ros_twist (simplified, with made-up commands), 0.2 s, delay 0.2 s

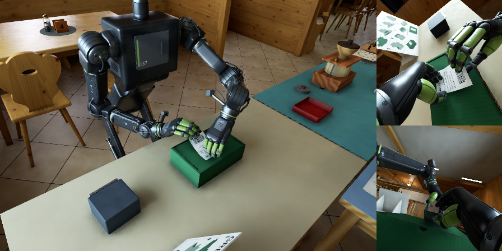R 427 -20 901, 83 50 -24, 33 -8 94, 20, tips 15 29 124, 21 64 125, 3 64 125, -13 65 121, -28 67 109. L 505 -3 879, -5 10 -99, -21 97 11, 32, tips 15 -23 124, 21 -70 126, 4 -69 126, -13 -71 122, -28 -73 109. Base. Camera 951 -543 1517, -58 53 -62, 64 77 6

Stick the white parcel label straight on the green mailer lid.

right_twist: {linear: {x: 0.006, y: -0.003, z: -0.001}, angular: {x: 0.00, y: 0.00, z: 0.00}}
right_gripper: {position: 0.020}
right_thumb: {thumb_x: 0.000, thumb_y: 0.000, thumb_z: 0.000}
right_index: {index_x: 0.000, index_y: 0.000, index_z: 0.000}
right_middle: {middle_x: 0.000, middle_y: 0.000, middle_z: 0.000}
right_ring: {ring_x: 0.000, ring_y: 0.000, ring_z: 0.000}
right_little: {little_x: 0.000, little_y: 0.000, little_z: 0.000}
left_twist: {linear: {x: 0.000, y: 0.000, z: 0.000}, angular: {x: 0.00, y: 0.00, z: 0.00}}
left_gripper: {position: 0.038}
left_thumb: {thumb_x: 0.000, thumb_y: 0.000, thumb_z: 0.000}
left_index: {index_x: 0.000, index_y: 0.000, index_z: 0.000}
left_middle: {middle_x: 0.002, middle_y: -0.001, middle_z: -0.006}
left_ring: {ring_x: 0.000, ring_y: 0.000, ring_z: 0.000}
left_little: {little_x: 0.000, little_y: 0.000, little_z: 0.000}
cmd_vel: {linear: {x: 0.000, y: 0.000}, angular: {z: 0.00}}
